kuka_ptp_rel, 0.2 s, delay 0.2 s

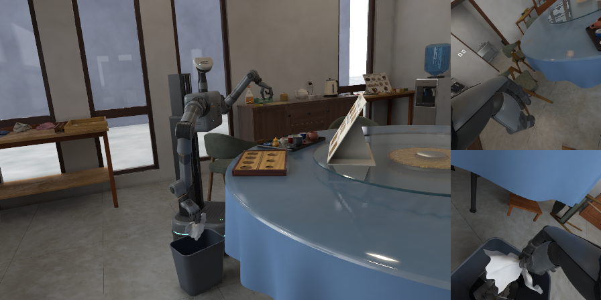R joints 17 76 -116 100 131 56 -1, 123 -467 409, 6 17 -98, 84 -54 -4, 0, tips 16 41 124, 24 52 125, 6 48 125, -14 43 56. L joints -18 68 60 118 80 -100 10, 375 554 999, -1 0 -100, -99 -11 1, 22, tips 17 -28 123, 25 -66 125, 6 -66 124, -13 -40 67. Torso joints 483. Base. Camera 820 -2041 1212, -29 93 -23, 96 29 -7

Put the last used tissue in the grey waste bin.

R: PTP_REL {A1 -1.72, A2 -6.06, A3 0.12, A4 -8.03, A5 -0.30, A6 -0.02, A7 3.40}
L: GRIP(22.5)
